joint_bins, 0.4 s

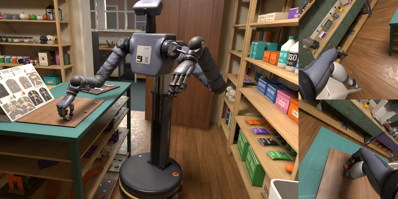R joints 32 19 -33 88 21 -71 19, 617 -135 883, 0 0 -100, 98 21 0, 6, tips 15 32 124, 15 63 125, 7 43 74, -10 40 66, -21 39 60. L joints 1 57 37 122 66 -100 10, 409 460 1126, 0 0 -100, -100 0 0, 96, tips 15 12 123, 21 -106 124, 4 -106 125, -13 -107 122, -28 -104 102. Torso joints 766. Base. Camera 1185 927 1382, -74 -60 -32, -64 77 3

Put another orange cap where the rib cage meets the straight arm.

128 128 128 128 128 128 128 0 128 132 127 128 124 127 128 128 127 128 128 127 128 128 127 128 128 128 128 128 128 128 255 128 128 128 128 128 128 128 128 128 128 128 128 128 128 128 128 128 128 128
